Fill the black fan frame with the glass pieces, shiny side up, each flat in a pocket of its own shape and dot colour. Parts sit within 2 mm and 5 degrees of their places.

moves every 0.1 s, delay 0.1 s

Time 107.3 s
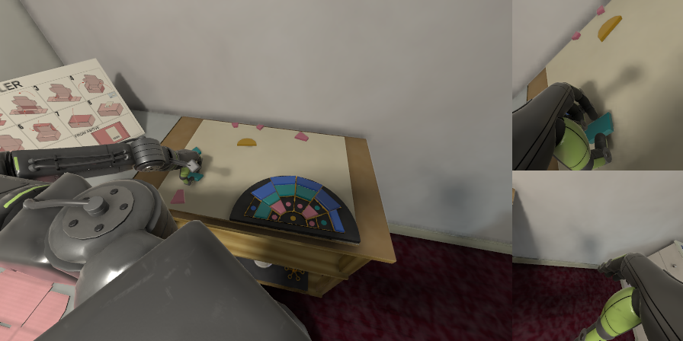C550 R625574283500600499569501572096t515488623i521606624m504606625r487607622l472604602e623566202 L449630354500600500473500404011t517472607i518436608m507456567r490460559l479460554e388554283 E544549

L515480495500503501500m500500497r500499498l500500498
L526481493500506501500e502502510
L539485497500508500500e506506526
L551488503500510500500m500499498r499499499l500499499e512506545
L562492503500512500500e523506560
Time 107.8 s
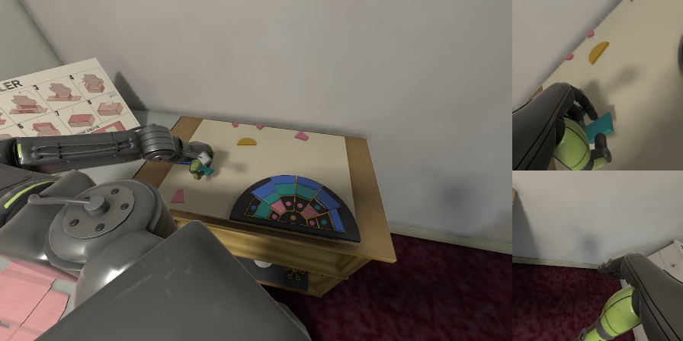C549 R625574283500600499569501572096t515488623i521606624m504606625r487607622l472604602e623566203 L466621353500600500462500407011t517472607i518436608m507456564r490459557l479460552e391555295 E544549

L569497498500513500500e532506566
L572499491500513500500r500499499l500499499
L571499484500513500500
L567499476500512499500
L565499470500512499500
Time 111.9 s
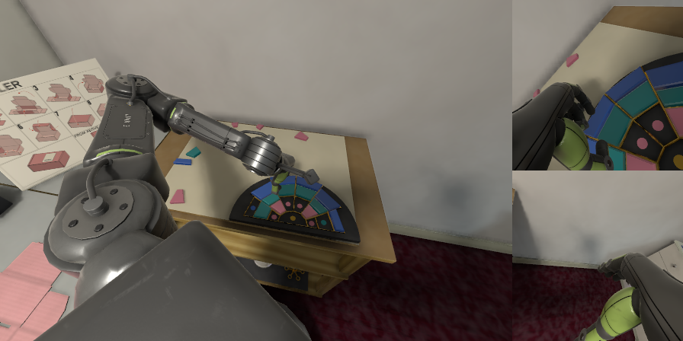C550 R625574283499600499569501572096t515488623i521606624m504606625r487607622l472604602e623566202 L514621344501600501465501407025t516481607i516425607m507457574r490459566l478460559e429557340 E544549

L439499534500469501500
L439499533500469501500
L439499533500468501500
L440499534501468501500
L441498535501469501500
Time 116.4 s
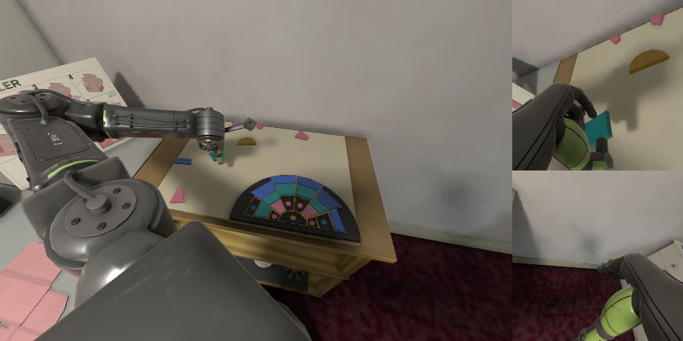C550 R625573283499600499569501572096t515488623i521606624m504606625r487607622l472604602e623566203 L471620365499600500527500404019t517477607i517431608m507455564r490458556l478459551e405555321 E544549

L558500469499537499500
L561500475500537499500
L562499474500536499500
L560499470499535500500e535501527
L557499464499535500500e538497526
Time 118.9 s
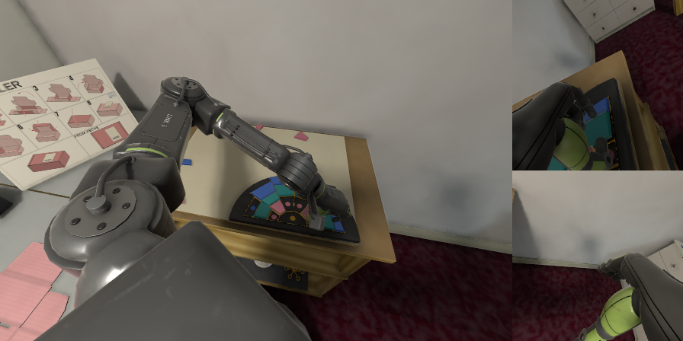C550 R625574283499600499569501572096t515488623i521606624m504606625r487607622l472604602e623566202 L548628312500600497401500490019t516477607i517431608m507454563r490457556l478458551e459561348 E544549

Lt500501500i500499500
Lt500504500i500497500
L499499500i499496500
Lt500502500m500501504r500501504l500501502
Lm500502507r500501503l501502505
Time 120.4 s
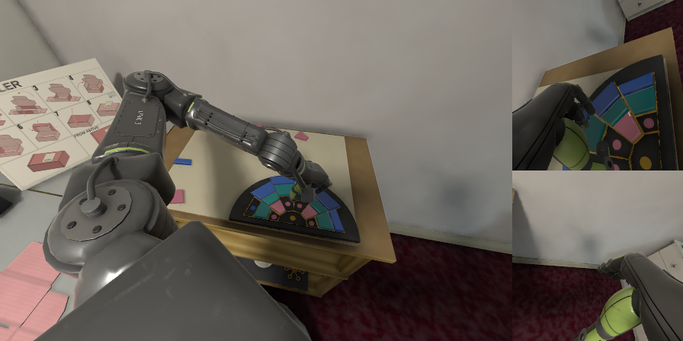C550 R625574283499600499569501572096t515488623i521606624m504606625r487607622l472604602e623566202 L536621331500600501409501459026t516482607i516425608m506457574r490459566l479460559e444557346 E544549

L462499559504471502500e469498488
L462500558503472503500
L462499558503472503500
L462499558503472504500
L462499558503471504500
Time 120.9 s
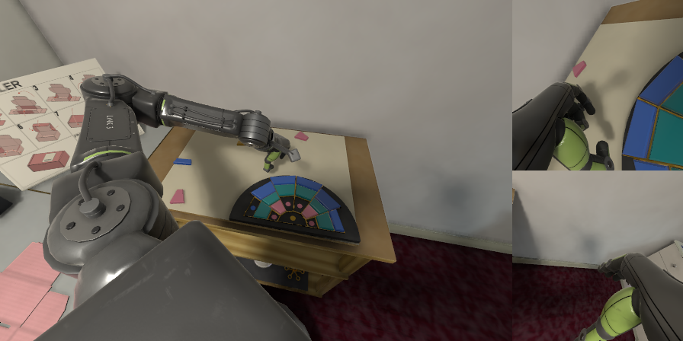C550 R625574283499600499569501572096t515488623i521606624m504606625r487607622l472604602e623566202 L512621366493600505447500415026t516482607i516425608m506457574r490460566l478461559e427556339 E544549

L463499558503472504500
L465503555502474504500
L469508549501476504500e510500506
L475513541501480503500e513500507
L481514532501484502500
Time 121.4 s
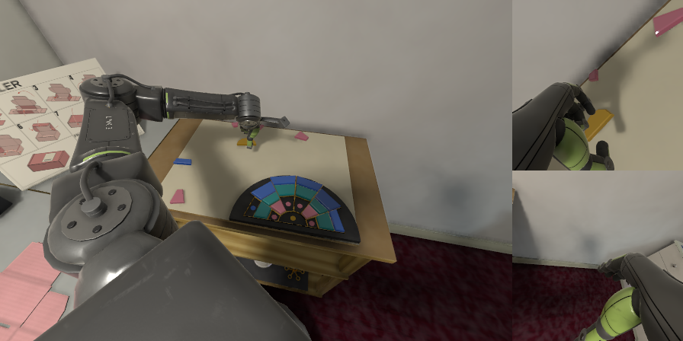C550 R625574283499600499569501572096t515488623i521606624m504606625r487607622l472604602e623566202 L493624394485599501492500400026t516482607i516425608m506457574r490460566l478461559e429556340 E544549

L487514520501490502500
L493512510501495501500
L497506504
L500501500501499500500
hold
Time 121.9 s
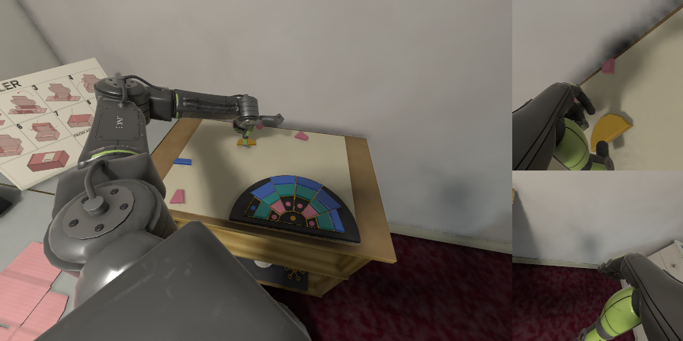C550 R625574283499600499569501572096t515488623i521606624m504606625r487607622l472604602e623566202 L489629400483599501502501400026t516482607i516425608m506457574r490460566l478461559e432558341 E544549

hold
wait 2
L501498499
hold
hold
L500498498
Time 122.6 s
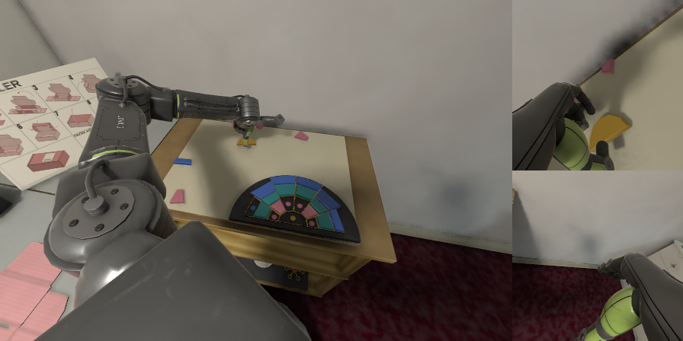C550 R625574283499600499569501572096t515488623i521606624m504606625r487607622l472604602e623566202 L489629400483599501503501400026t516482607i516425608m506457574r490460566l478461559e432558341 E544549

hold
L500498499
L500501499
L501507499499500501500
L500509499
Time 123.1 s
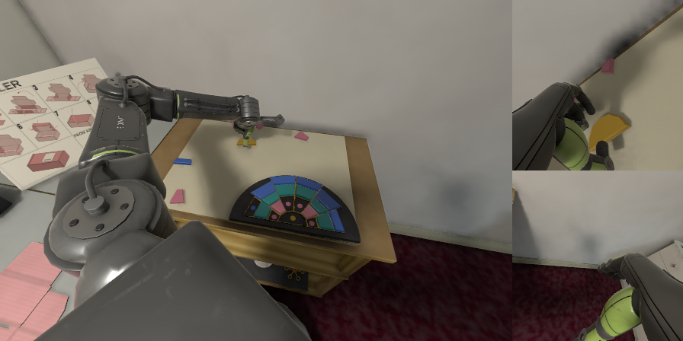C550 R625574283499600499569501572096t515488623i521606624m504606625r487607622l472604602e623566202 L489631400483598500503501400026t516482607i516425608m506457574r490460566l478461559e433558342 E544549

L500508499
L500504499
L500502499
Lt500495500i500505500
hold
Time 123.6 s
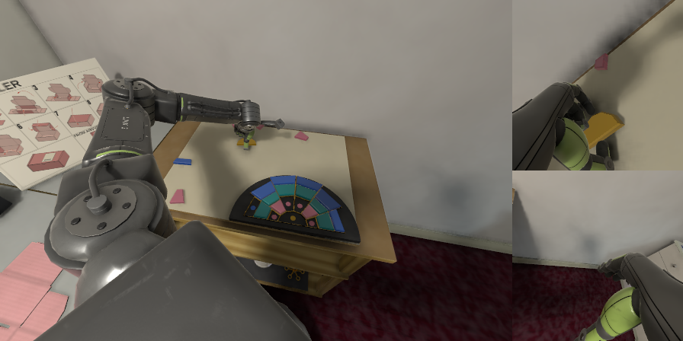C550 R625574283499600499569501572096t515488623i521606624m504606625r487607622l472604602e623566202 L489634400482598500503500400026t516482607i516425608m506457574r490460566l478461559e434559342 E544549

Li501505500
Lt500502499i500501499
Lt500500499i501503498m500500499r500500499
Lt500496498i501506497m500500497r500500497l501499498
Lt500493498i501507497
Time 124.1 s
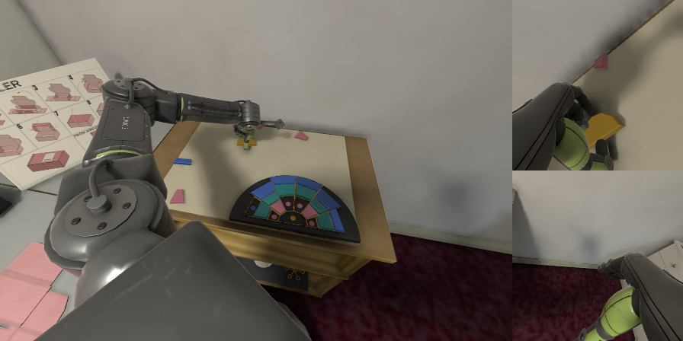C550 R625574283499600499569501572096t515488623i521606624m504606625r487607622l472604602e623566202 L489634400482598500503500400020t516479606i517431607m506456573r490460565l479461559e434559342 E544549

Li501506498m500500497r500500497l501499497
Lt501492498i501508498m500500497r500500497
L500497499m500500497l500500498
L500494499m500500497r500500497l500500498
L500490499m500500497l500500498
L500486497
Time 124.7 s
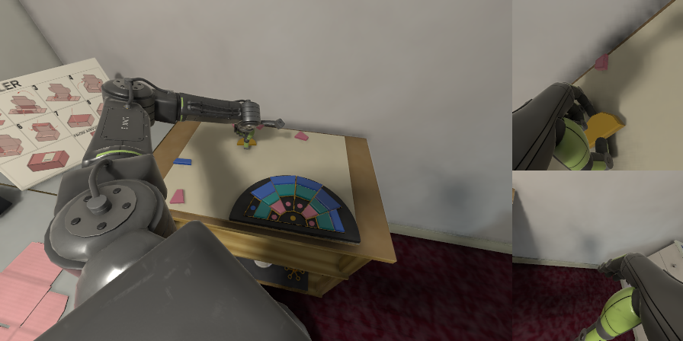C550 R625574283499600499569501572096t515488623i521606624m504606625r487607622l472604602e623566202 L489633400482598500503500400019t517477607i517431607m506456567r490460560l479460555e433559342 E544549

L502483494m500500497r500499497l500499498
L505481488500501500500
L509480478500502500500
L514481465500502500500m500499499r500499499l500499498
L520484452500503500500e501495501
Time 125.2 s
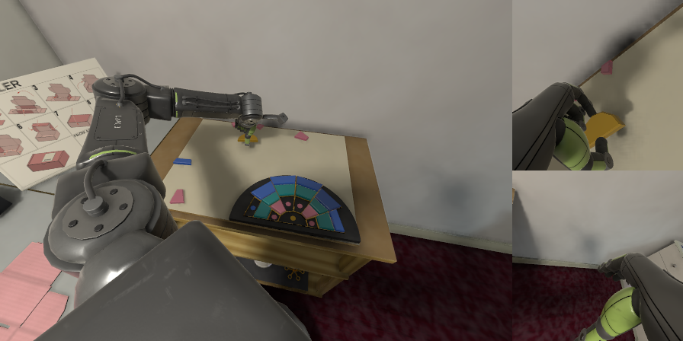C550 R625574283499600499569501572096t515488623i521606624m504606625r487607622l472604602e623566202 L492625395482598500501500400019t517477607i517430607m506456564r490459557l478459552e431557341 E544549

L524489443500504500500e508495504
L526493437500504501500m500499499r499499499e516498507
L527496433500504501500e525501510
L528498432499504500500e534501512
L528500433499504500500
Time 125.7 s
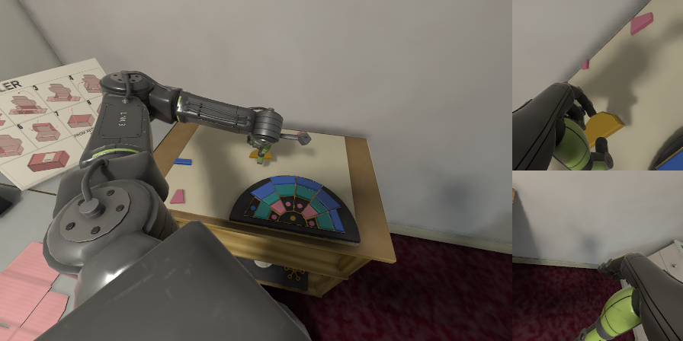C550 R625574283499600499569501572096t515488623i521606624m504606625r487607622l472604602e623566202 L506620361482598503493501400020t517477607i517430607m506455562r490457556l478458550e440556345 E544549

L528500433499504500500
L528500434499504500500e564505508
L526500438499504500500e570492504
Re500501500 L522502447499503501500e569484498
L516505457500502501500e561483493
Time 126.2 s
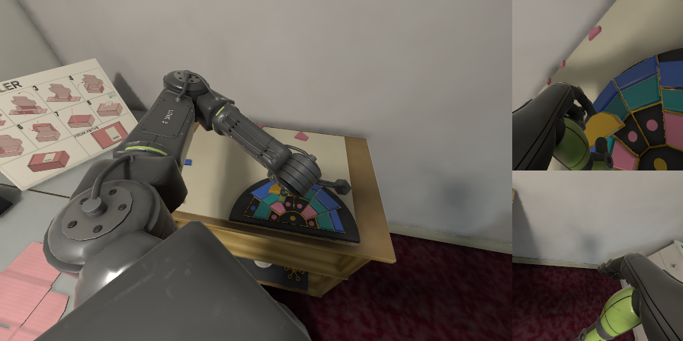C550 R625574283499600499569501572096t515488623i521606624m504606625r487607622l472604602e623566202 L520620330483598503487501401020t517477607i517430607m506455562r490457556l478458550e466557349 E544549

L511509469500502500500e545488492
L507512481e531491492
L503510491e517495495
L501503497e506497498
hold
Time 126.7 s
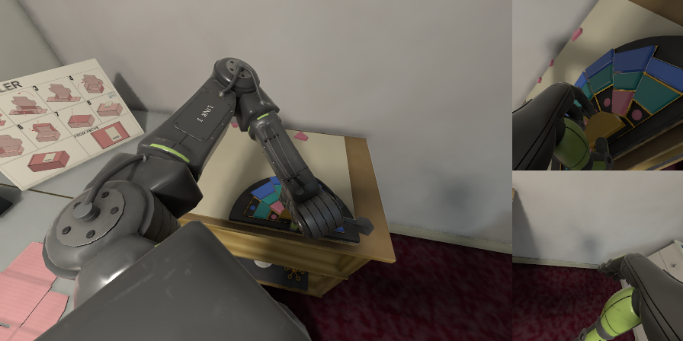C550 R625574283499600499569501572096t515488623i521606624m504606625r487607622l472604602e622566202 L526626316483598504484501401020t517477607i517430607m506455562r490457556l478458550e489551345 E544549

hold
hold
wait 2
L498500500
hold
hold
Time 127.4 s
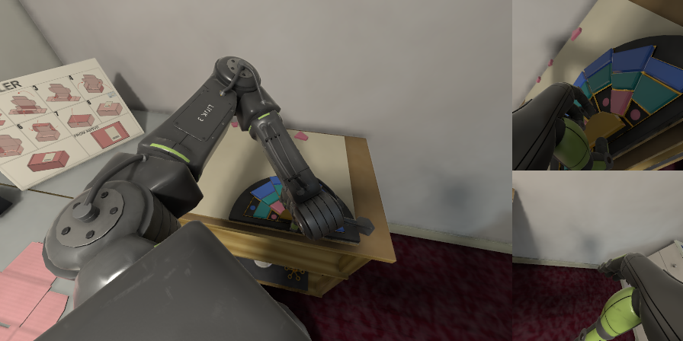C550 R625574283499600499569501572096t515488623i521606624m504606625r487607622l472604602e623566203 L526625316483598504484501401020t517477607i517430607m506455562r490457556l478458550e488550345 E544549

hold
L498502500500499499500
L498504500500499498500
L498506500
L499507500
L500506500
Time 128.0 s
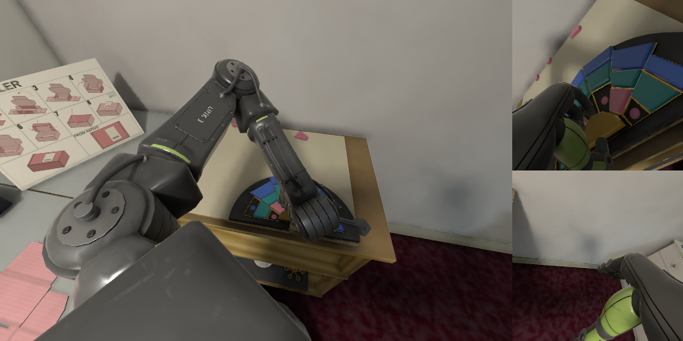C550 R625574283499600499569501572096t515488623i521606624m504606625r487607622l472604602e623566203 L526627316484599504485501401020t517477607i517430607m506455562r490457556l478458550e488552346 E544549

L500503500t500495498i501506498
Lt500498500i500502500
Lt500501500i500499500
L499499499t500504500i500497500
hold
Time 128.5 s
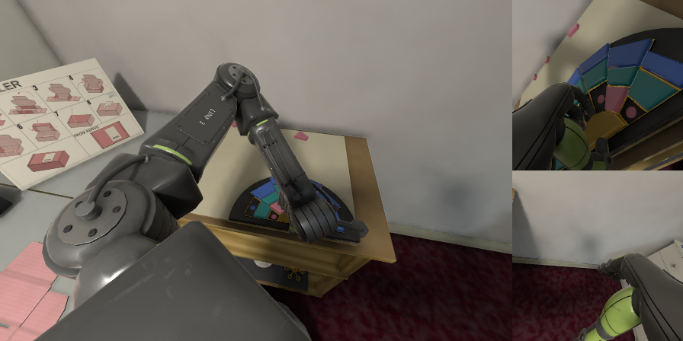C550 R625574283499600499569501572096t515488623i521606624m504606625r487607622l472604602e623566203 L526629316484599504485501401022t517478607i517429608m506455562r490457556l478458550e488553346 E544549

Lt500502500i500498500m500500501
L499499500m500501504r500501504l500501503
L499495500t500499500m500502507
L499490500m500502508r500502507l501502506
L500485502500499500500m500500506l501501503
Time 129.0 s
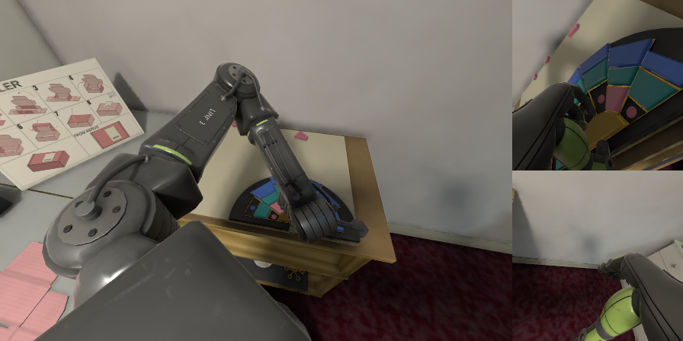C550 R625574283499600499569501572096t515488623i521606624m504606625r487607622l472604602e623566203 L526628316484599504485501401024t517481607i517427608m506456568r490458559l478459553e488552346 E544549

L501483506500498499500t499504501i499494501m500500504r500500503l501502503
L502484515500495498500t499506502i499494502r500500502l501501503
L505487525500492497500m500500502r500500502
L508492538500488496500t499502501r500500502e478490504
L511497549500484495500
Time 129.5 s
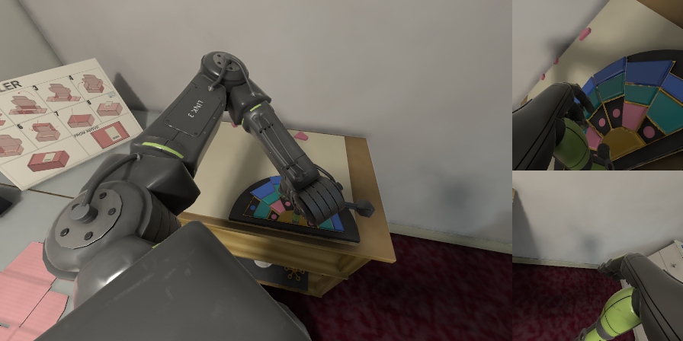C550 R625574283499600499569501572096t515488623i521606624m504606625r487607622l472604602e623566203 L528621325487599502494501400032t516486609i516421610m506457574r490460565l479461559e479547347 E544549

L512499556500482494500l500500501
L513499560501480494500
L513498562502480494500e493501501
L513499562502480493500e500502500
L514499561503480493500e506506500
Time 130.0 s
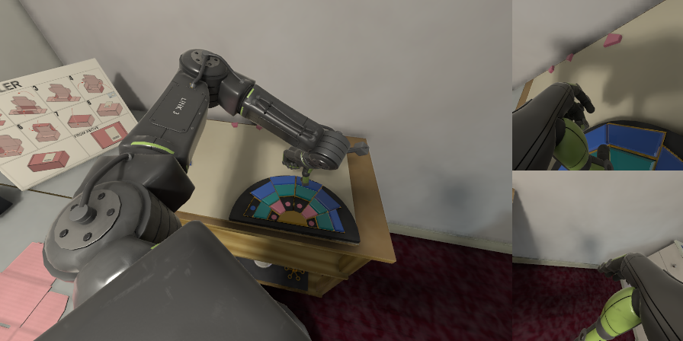C550 R625574283499600499569501572096t515488623i521606624m504606625r487607622l472604602e623566202 L534620353496600500526501403032t515486609i516421610m506456574r490459566l479461560e473548348 E544549

L514498561504480494500e514508499
L514499561504480494500e522507497
L514500559504480494500e529508495
L514501555504481495500
L514504550505483495500
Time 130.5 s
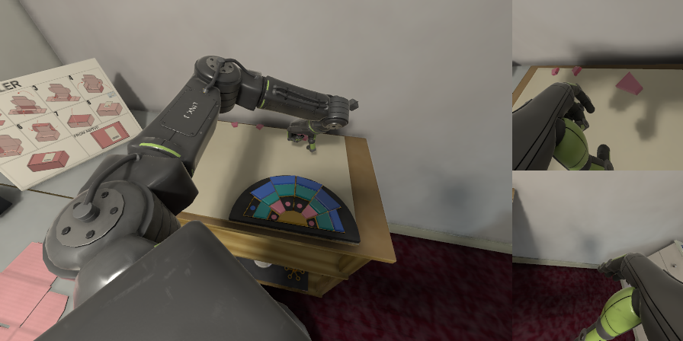C550 R625574283499600499569501572096t515488623i521606624m504606625r487607622l472604602e623566202 L542620390507600507563500422032t515486609i516421610m506456574r490459566l479461560e485552346 E544549

L511510541505486496500
L509514532504489497500
L506515521503493498500
L504514511502496499500
L502508504
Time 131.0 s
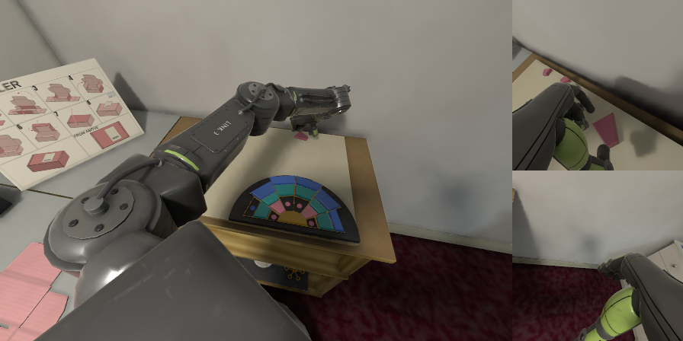C550 R625574282499600499569501572096t515488623i521606624m504606625r487607622l472604602e622566202 L546625408511599514577500437032t515486609i516421610m506456574r490459566l479461560e500561340 E544549

hold
hold
hold
hold
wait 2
L500498498
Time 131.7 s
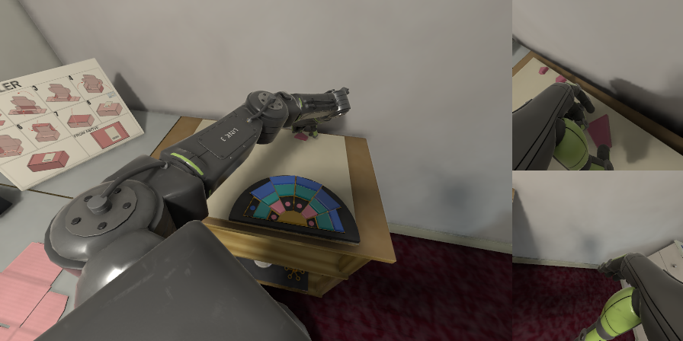C550 R625574282499600499569501572096t515488623i521606624m504606625r487607622l472604602e622566202 L547628410511598515578501438032t515486609i516421610m506456574r490459566l479461560e503564338 E544549

hold
L499499498
hold
hold
L499504499
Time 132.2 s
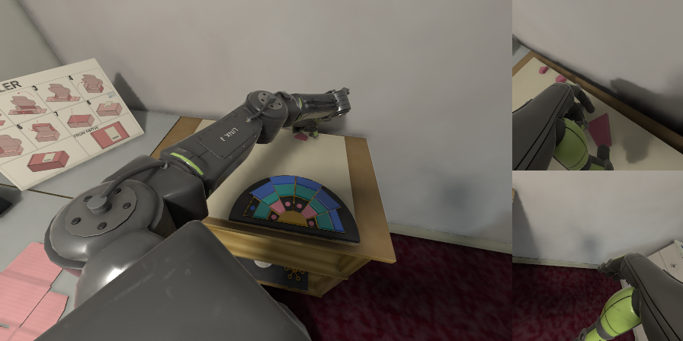C550 R625574282499600499569501572096t515488623i521606624m504606625r487607622l472604602e622566202 L547628409511598515578501438032t515486609i516421610m506456574r490459566l479461560e503564338 E544549

L499509499
L499509498499500500500
L499506499
L499504499
Lt501496498i501504498
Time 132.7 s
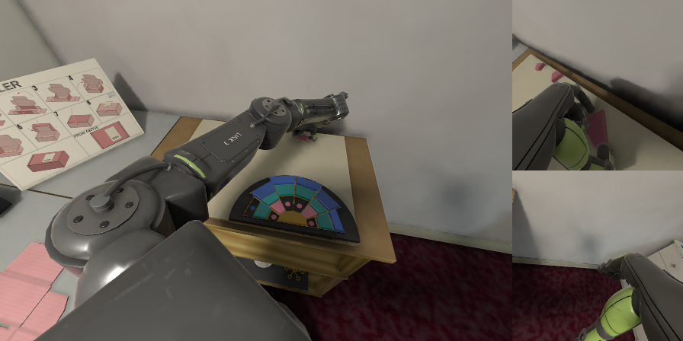C550 R625574282499600499569501572096t515488623i521606624m504606625r487607622l472604602e622566202 L547632409510598514578500438032t515486609i516421610m506456574r490459566l479461560e505567337 E544549

Lt501495498
Lt501496498i500504499
Lt500501500i500501500
Lt499500500i500503499m500500499l500499499
Lt500498500i501504498m500500497r500500498l500499498
Lr500500497l501500497
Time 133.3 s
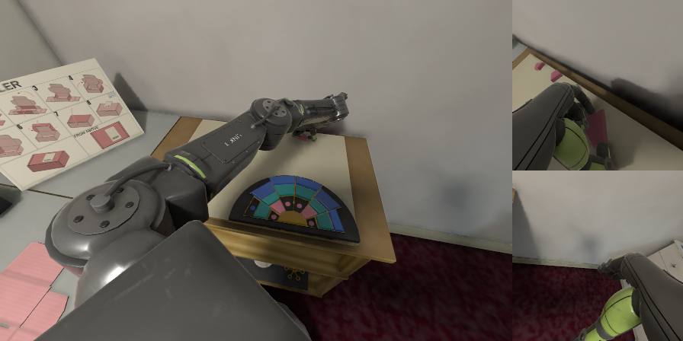C550 R625574283499600499569501572096t515488623i521606624m504606625r487607622l472604602e622566202 L547632409511598514578500438027t516483607i516425608m506456574r490459566l479461559e505567337 E544549

L499498498t501496499i501505499m500500497r500500497l501500497
L499497498i500506499m500500497r500500497
L499493499t500495499m500500497r500500497l500500498
L499489499t500494498i501507498m500500497l500500498
L498484496t499493498i501508498m500500497r500499497l500499498
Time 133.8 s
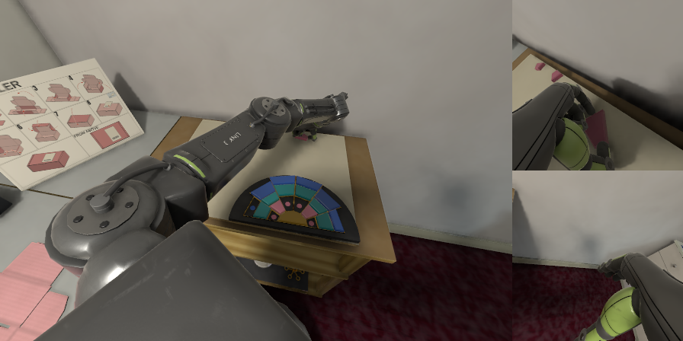C550 R625574282499600499569501572096t515488623i521606624m504606625r487607622l472604602e622566202 L547631409511598514578500438027t517483607i516426608m506456569r490459561l479461555e504565337 E544549

L497482492500502500500
L494480484500505500500m500500497r500499497l500499498e474478516
L491481475500507500500
L488484465500509500500
L488488458500511500500t500493498m500499498r500499498l500499499
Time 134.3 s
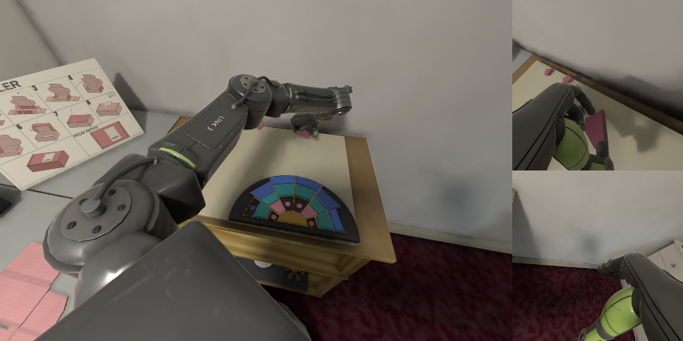C550 R625574282499600499569501572096t515488623i521606624m504606625r487607622l472604602e622566202 L545621401512598514573501432027t516482607i516425608m506456564r490458557l478459552e488554345 E544549

L486492451499514500500
L483497443499516500500e463490507
L482499437499517500500e468490504
L482499435499518500500e473493502
L481500435499518501500e479498501
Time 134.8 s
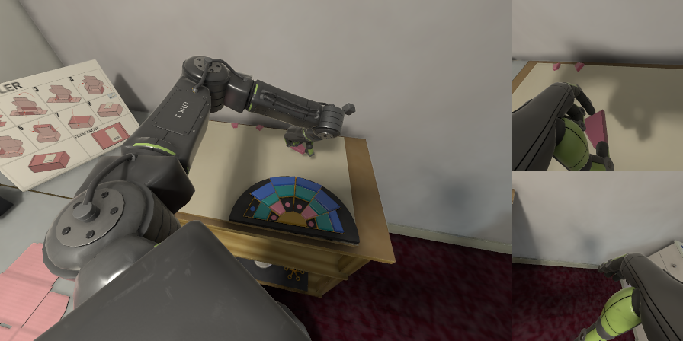C550 R625574283499600499569501572096t515488623i521606624m504606625r487607622l472604602e623566202 L538620375515598510554501416027t516482607i516425608m506455563r490458556l478458551e472550348 E544549

L482498436499518500500e485499500
L483500438499518500500e491499500
L483500441499517500500
L486500449500515500500
L488503459500512501500
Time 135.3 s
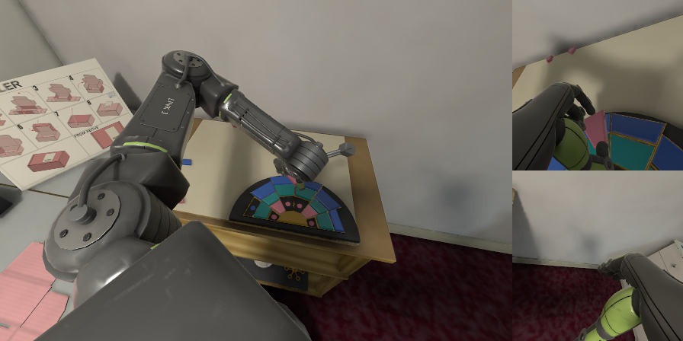C550 R625574283499600499569501572096t515488623i521606624m504606625r487607622l472604602e623566202 L529620338517598504521501402027t516482607i516425608m506455563r490458556l478458551e465550349 E544549

L492506471499508501500
L495510481499505500500e508505500
L497510490
hold
hold
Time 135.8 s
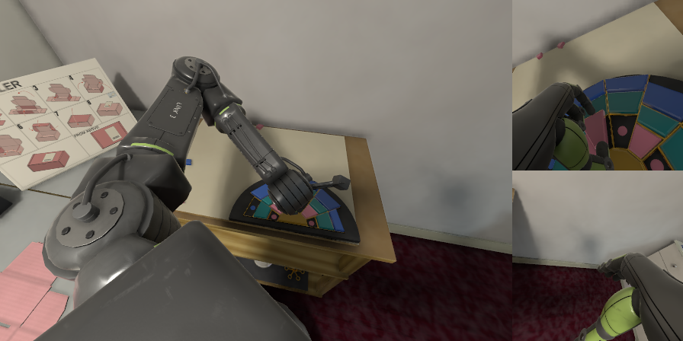C550 R625574283499600499569501572096t515488623i521606624m504606625r487607622l472604602e623566202 L526624327517598502510501401027t516482607i516425608m506455563r490458556l478458551e468552349 E544549

hold
hold
hold
L500499500
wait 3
L499503500501501499500
L498506500501502497500
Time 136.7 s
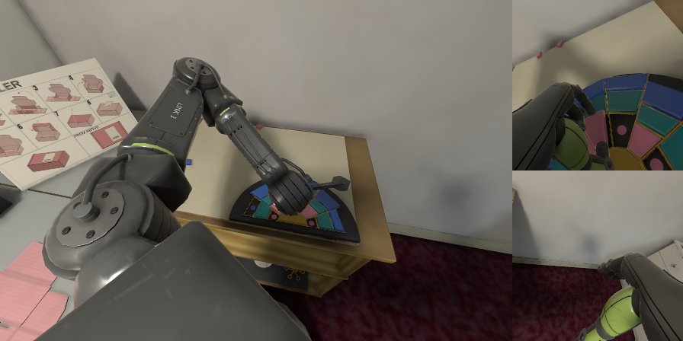C550 R625574283499600499569501572096t515488623i521606624m504606625r487607622l472604602e623566202 L526624327517599502510500401027t516482607i516425608m506455563r490458556l478458551e468552349 E544549

L498507500
L498507500
L499504499
L500501499t500495498i501506498
L500500499t500498499i500502499
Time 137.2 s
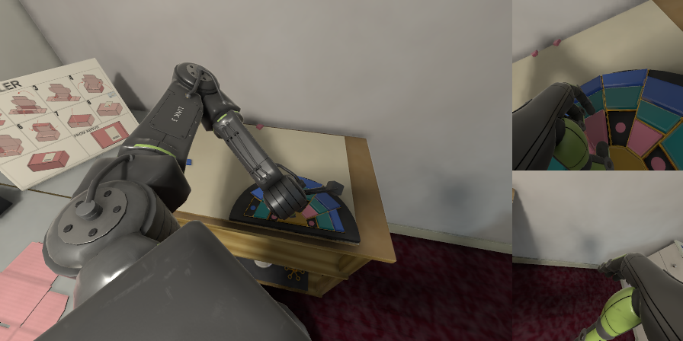C550 R625574283499600499569501572096t515488623i521606624m504606625r487607622l472604602e623566202 L526628327520598503508501400027t516482607i516425608m506455563r490458556l478458551e467555349 E544549

Lt500501500i500499500
Lt499504502i499497500
hold
Li500497500
L499499499i500499500
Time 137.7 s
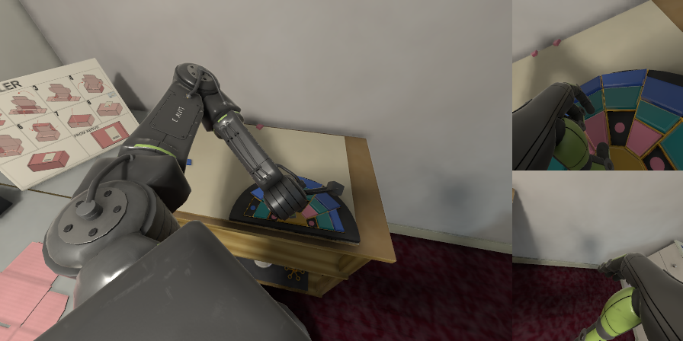C550 R625574283499600499569501572096t515488623i521606624m504606625r487607622l472604602e623566202 L526628328520598503509501400030t516484608i516423608m506455563r490458556l478458551e467555349 E544549

L499496499t500503501
L499491500
L501486504t500500499i500499500m500501503r500501502l500501501
L500483508t501495497i501506499m500501512r500502510l501503508
L493487516500501501500t500491499i500503500m500501511e479488498
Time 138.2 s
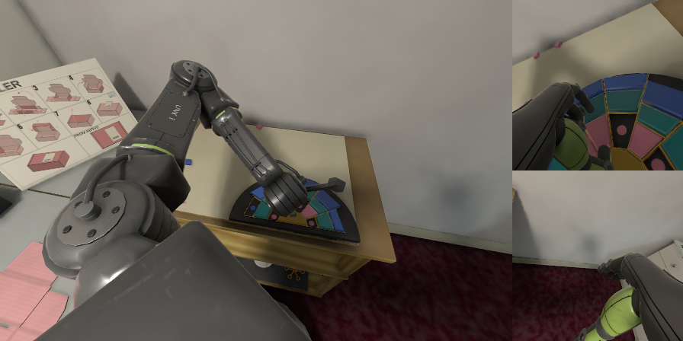C550 R625574283499600499569501572096t515488623i521606624m504606625r487607622l472604602e623566202 L526624328520598503508501400033t516487609i516421608m506456563r490458556l478459551e466553349 E544549

L483492523500502502500t500497499i500503499m500500506r500500506l501501505e463490497
L470496532500502502500t500497499i500504500m500500502r500500502l500500502e442496492
L458498537500502503500t501497499i501505500e427502484
L447499537500503503500i501505500e415508471
L440499534500503503500i500504500e411519458
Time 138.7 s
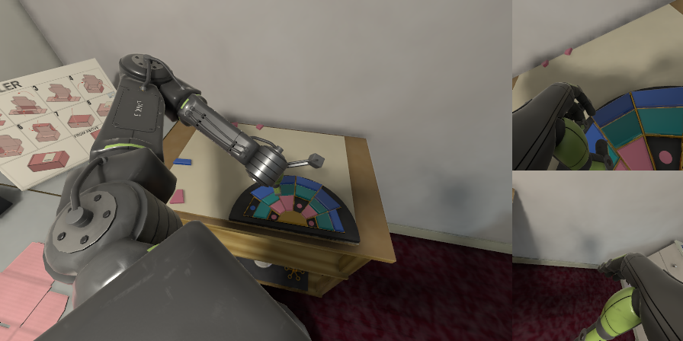C550 R625574283499600499569501572096t515488623i521606624m504606625r487607622l472604602e623566202 L514621342516599501506501400021t516479606i517428608m506457574r490460566l479461559e441549345 E544549

L435499527500503504500t500498500i500502500
L431499521501503504500t500497500
L431498512501503504500t500499499i501502499m500500499
L431499507501503505500t500498500i500501500m500499500
L434499514501503505500t500499500i500502500m500500499
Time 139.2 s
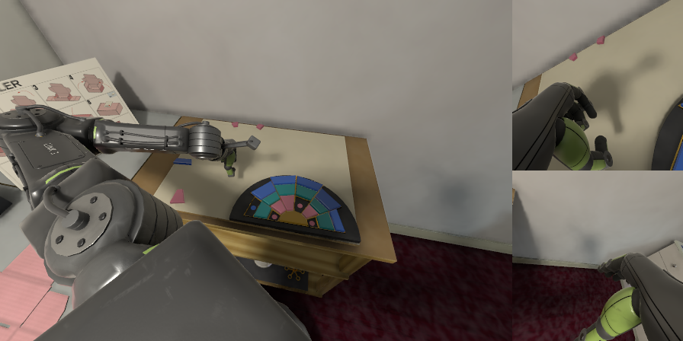C550 R625574283499600499569501572096t515488623i521606624m504606625r487607622l472604602e623566203 L475621356509600500499500400015t517475606i518433607m506457574r490460566l479461560e395563304 E544549

L438499524500503505500t500500501i499499500m499500500
L443502528500503504500t501500500i500499500e489497467
L448505527501503504500m500500501e493500476
L457510522501503503500
L467513516500502503500
